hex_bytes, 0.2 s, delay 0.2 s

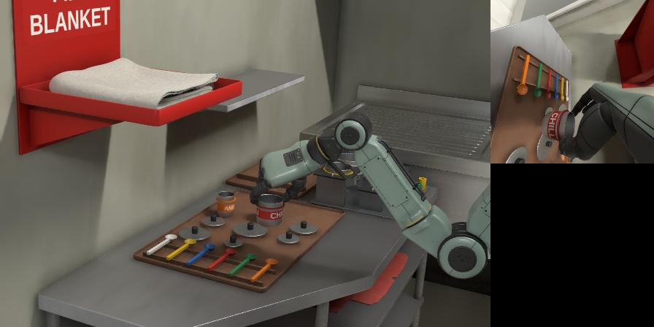R 85 577 1594, -22 77 60, -94 -1 -33, 35, tips 19 19 148, 20 92 150, 8 54 76, -14 52 68. Base. Camera 716, 1 30 95, 100 -5 0

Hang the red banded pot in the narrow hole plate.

699638812800800800D46800800800800800800800800800800800800800800800
